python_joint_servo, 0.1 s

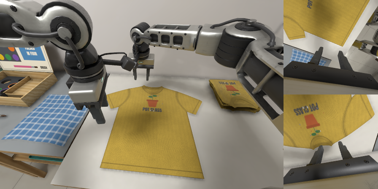R joints 97 18 -100 65 -88 82 -117, 581 -114 909, 13 -4 -99, 30 96 1, 49. L joints 116 26 -100 115 -68 82 -11, 339 50 980, 0 0 -100, -99 12 0, 49. Torso joints 350. Base. Head -12 43. Camera 121 -17 1228, 72 -15 -68, -21 -98 0
right.servo_j([1.690, 0.320, -1.748, 1.127, -1.529, 1.426, -2.038])
right.gripper.move(0.049)
left.servo_j([2.018, 0.449, -1.737, 2.014, -1.194, 1.438, -0.187])
left.gripper.move(0.049)
torso.move(0.350)
base.move(0.000, 0.000, 0.000)
head.move(-0.210, 0.749)

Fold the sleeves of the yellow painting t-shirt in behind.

right.servo_j([1.674, 0.296, -1.751, 1.084, -1.533, 1.413, -2.055])
left.servo_j([2.030, 0.429, -1.781, 2.063, -1.205, 1.375, 0.018])
